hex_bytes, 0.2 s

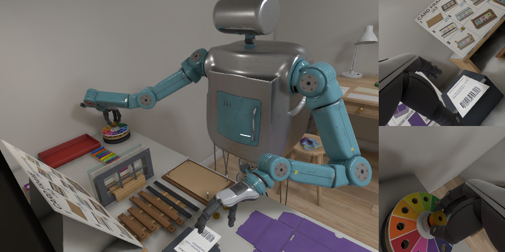R -468 585 1229, 1 100 0, 47 0 88, 22, tips 13 28 124, 24 65 125, 6 65 125. L 31 549 471, -41 88 -24, 76 48 44, 96, tips 15 12 123, 21 -106 124, 4 -106 125. Base. Camera 1496, -3 46 89, 100 8 0

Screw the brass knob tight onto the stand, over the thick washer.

800800800800800800ECF800800800800800800800800800800800800800800800000800800800800800800800800800800800800
